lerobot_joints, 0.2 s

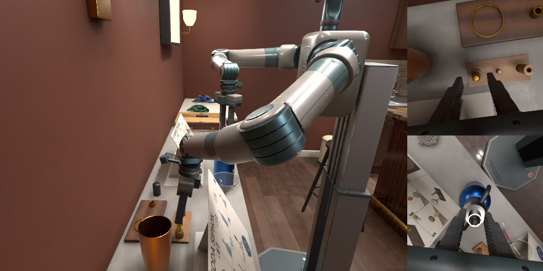R joints 87 17 -97 126 -97 85 -122, 417 -6 298, 0 0 -100, -77 64 0, 35. L joints 60 62 -92 110 -125 64 68, 527 383 105, 17 3 -98, 18 -98 0, 48. Torso joints 921. Base. Camera 320 1069 652, 17 -93 -34, -98 -19 2
{"right_j1.pos": 87.4, "right_j2.pos": 17.4, "right_j3.pos": -97.4, "right_j4.pos": 125.5, "right_j5.pos": -97.0, "right_j6.pos": 84.5, "right_j7.pos": -121.9, "right_grip.pos": 28, "left_j1.pos": 59.9, "left_j2.pos": 61.7, "left_j3.pos": -92.4, "left_j4.pos": 109.9, "left_j5.pos": -124.9, "left_j6.pos": 64.1, "left_j7.pos": 67.8, "left_grip.pos": 37, "t1.pos": 920.6, "forward.pos": 0.0, "left.pos": 0.0, "turn_left.pos": 0.0}

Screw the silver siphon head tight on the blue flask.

{"right_j1.pos": 88.2, "right_j2.pos": 17.3, "right_j3.pos": -98.1, "right_j4.pos": 125.5, "right_j5.pos": -96.8, "right_j6.pos": 83.8, "right_j7.pos": -142.7, "right_grip.pos": 28, "left_j1.pos": 59.9, "left_j2.pos": 61.7, "left_j3.pos": -92.4, "left_j4.pos": 109.9, "left_j5.pos": -124.9, "left_j6.pos": 64.1, "left_j7.pos": 67.8, "left_grip.pos": 37, "t1.pos": 920.5, "forward.pos": 0.0, "left.pos": 0.0, "turn_left.pos": 0.0}
